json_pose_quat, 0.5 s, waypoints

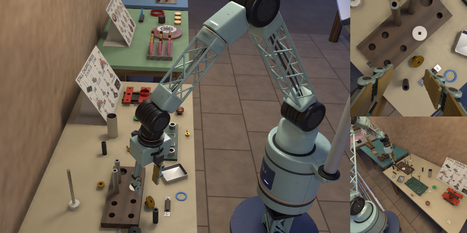R 752 170 172, 4 -13 -99, -91 -41 2, 70. Base. Camera 932 1166 1185, -22 -79 -57, -97 24 4
{"arm": {"position": [0.752, 0.170, 0.172], "rotation": [0.044, 0.839, -0.540, 0.050], "gripper": 0.070}, "base": [0.000, 0.000, 0.000]}

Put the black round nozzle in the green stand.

{"arm": {"position": [0.819, 0.270, 0.082], "rotation": [0.033, 0.764, -0.643, 0.040]}}
